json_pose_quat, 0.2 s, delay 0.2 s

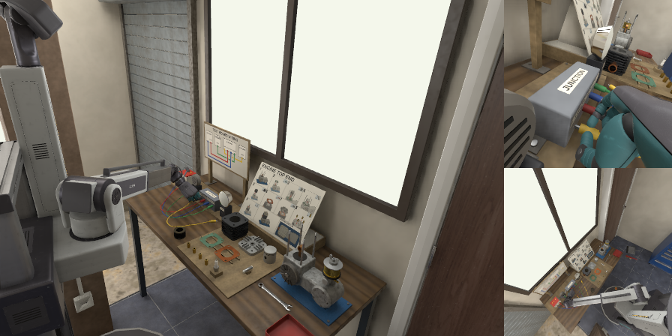R 601 491 794, 43 2 -90, 20 -98 7, 0, tips 17 37 104, 19 59 105, 7 32 70, -8 28 63, -17 31 56. Base. Camera 34 -1052 1729, 47 79 -40, 87 -50 4
{"arm": {"position": [0.601, 0.491, 0.794], "rotation": [0.012, 0.970, 0.105, 0.220], "gripper": 0.000, "thumb": [0.017, 0.037, 0.104], "index": [0.019, 0.059, 0.105], "middle": [0.007, 0.032, 0.070], "ring": [-0.008, 0.028, 0.063], "little": [-0.017, 0.031, 0.056]}, "base": [0.000, 0.000, 0.000]}

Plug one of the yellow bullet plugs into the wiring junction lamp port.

{"arm": {"position": [0.601, 0.491, 0.793], "gripper": 0.001, "thumb": [0.020, 0.052, 0.094], "index": [0.022, 0.047, 0.098], "ring": [-0.009, 0.029, 0.063], "little": [-0.016, 0.031, 0.057]}}
